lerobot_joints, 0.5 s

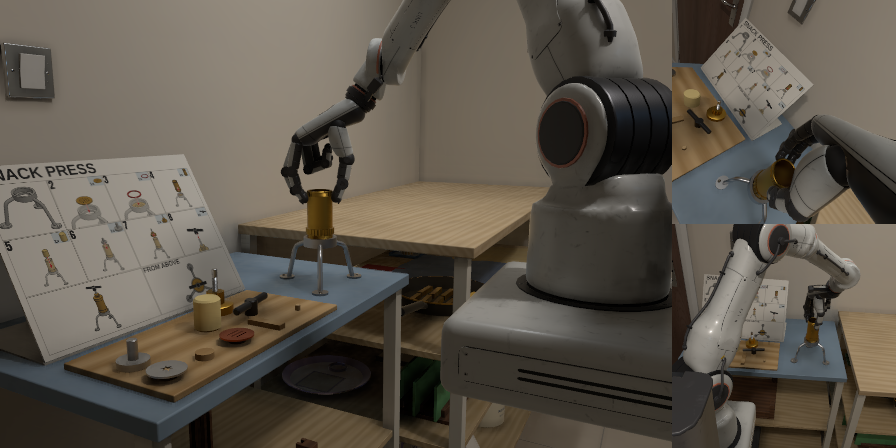R joints 42 26 94 27 60 -103, 598 -305 186, -2 2 -100, 94 35 -1, 44, tips 22 34 176, 34 98 178, 9 100 178, -14 58 85, -30 57 77. Torso joints 508. Base. Camera 15 710 324, 47 -87 -17, -88 -47 0
{"j1.pos": 41.6, "j2.pos": 26.1, "j3.pos": 93.7, "j4.pos": 27.2, "j5.pos": 59.6, "j6.pos": -102.6, "grip.pos": 32, "thumb_x.pos": 22.2, "thumb_y.pos": 33.8, "thumb_z.pos": 176.3, "index_x.pos": 34.0, "index_y.pos": 98.0, "index_z.pos": 177.7, "middle_x.pos": 8.9, "middle_y.pos": 100.4, "middle_z.pos": 177.7, "ring_x.pos": -14.0, "ring_y.pos": 57.6, "ring_z.pos": 85.5, "little_x.pos": -29.9, "little_y.pos": 57.1, "little_z.pos": 77.0, "t1.pos": 507.9, "forward.pos": 0.0, "left.pos": 0.0, "turn_left.pos": 0.0}

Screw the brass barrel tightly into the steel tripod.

{"j1.pos": 36.4, "j2.pos": 16.5, "j3.pos": 107.2, "j4.pos": 25.8, "j5.pos": 29.7, "j6.pos": -57.9, "grip.pos": 22, "thumb_x.pos": 21.9, "thumb_y.pos": 44.6, "thumb_z.pos": 174.0, "index_x.pos": 33.0, "index_y.pos": 93.1, "index_z.pos": 176.7, "middle_x.pos": 8.7, "middle_y.pos": 94.0, "middle_z.pos": 176.0, "ring_x.pos": -14.0, "ring_y.pos": 58.8, "ring_z.pos": 80.2, "little_x.pos": -30.3, "little_y.pos": 58.7, "little_z.pos": 72.9, "t1.pos": 508.0, "forward.pos": 0.1, "left.pos": -0.2, "turn_left.pos": 0.0}
